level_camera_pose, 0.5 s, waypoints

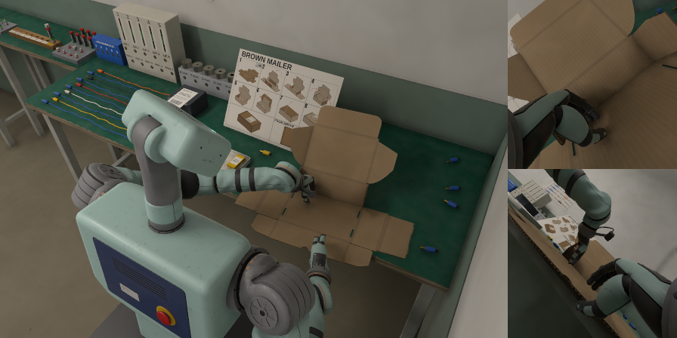R 133 1026 713, 16 72 68, 16 -69 70, 30, tips 13 18 104, 18 61 105, 4 61 105. L 125 1022 911, 18 98 -7, -43 1 -90, 19, tips 13 -24 104, 18 -53 105, 4 -58 104. Base. Camera 1037, -4 70 72, 100 5 0
R533756428516572568516431570030t500500500i500500500m500500500 L531755478518598493457501410019t500500500i500500500m500500500 B500500500

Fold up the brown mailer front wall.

R534756429516572568516431570030 L531758478517598492457500410015t499497499m499502501
